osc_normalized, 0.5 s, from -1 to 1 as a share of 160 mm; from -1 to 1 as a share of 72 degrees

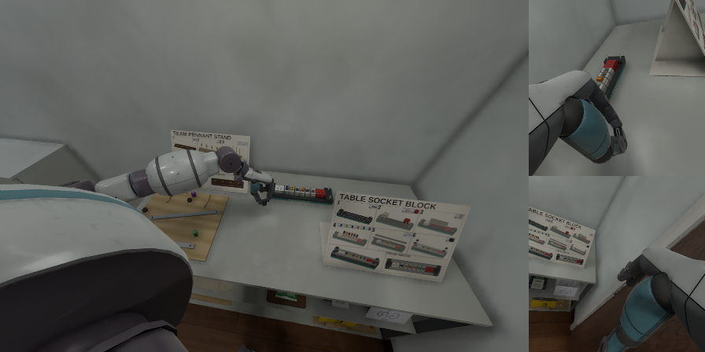R 150 -498 589, 0 0 -100, 100 0 0, 119, tips 21 -14 152, 30 130 154, 6 130 154. L 527 322 111, -15 -22 -96, -87 48 2, 4, tips 21 -40 153, 24 -74 155, 9 -55 79. Base. Head 34 44. Camera 124 46 730, 59 40 -70, 56 -83 0

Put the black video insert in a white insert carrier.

[0.000, 0.000, 0.000, 0.000, 0.000, 0.000, -1.00, 0.000, 0.000, 0.000, 0.000, 0.000, 0.000, 0.000, 0.000, 0.000, 0.675, -0.277, -0.006, 0.003, 0.002, 0.443, 1.00, 0.006, 0.001, -0.001, 0.000, 0.000, 0.000, 0.000, 0.000, 0.000, 0.000, 0.000, 0.000, 0.000, 0.000]
